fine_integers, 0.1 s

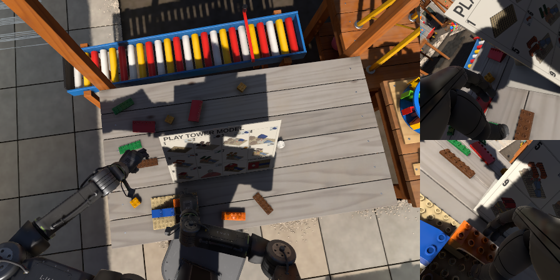R 291 198 805, -2 2 -100, 88 47 -1, 43, tips 13 11 104, 22 65 105, 7 67 105, -9 35 50, -19 35 44. L 367 398 918, 0 -4 -100, -99 15 0, 42, tips 13 -12 104, 20 -66 105, 6 -67 105, -8 -34 55, -18 -33 50. Base. Camera 370 140 1933, 17 5 -98, 36 -93 1
29149,19783,80469,-16042,-26687,-47,4254,1308,1108,10429,2207,6524,10518,687,6720,10480,-876,3474,4956,-1854,3497,4437,36740,39760,91840,20331,-23529,455,4234,1267,-1160,10449,2018,-6638,10522,561,-6670,10500,-839,-3396,5533,-1806,-3304,5017,0,0,0

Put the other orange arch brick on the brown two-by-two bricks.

29162,19816,80467,-16047,-26688,-46,4311,1242,1094,10427,2107,6711,10546,587,6678,10472,-877,3390,5464,-1845,3408,4649,36746,39759,91828,20331,-23531,443,4222,1262,-1174,10450,2021,-6635,10523,566,-6750,10493,-846,-3425,5493,-1785,-3306,5030,4,-5,-2
